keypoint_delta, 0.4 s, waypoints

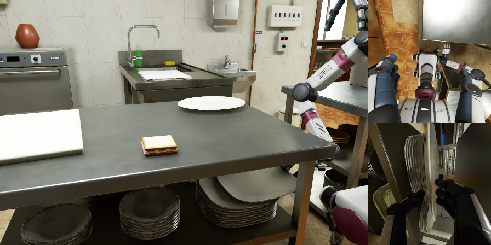R 443 573 1100, -92 25 -29, -24 -97 -7, 21, tips 0 -19 144, 23 20 146, 0 20 146, -23 20 146. L 510 -24 928, 0 100 0, -30 0 95, 126, tips 0 76 145, 23 -74 147, 0 -74 147, -23 -74 147. Camera 701, 0 30 95, 100 0 0

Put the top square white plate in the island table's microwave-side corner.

R465530489488465498500472501t500501500i500498500m500497500r500498500 L500500500
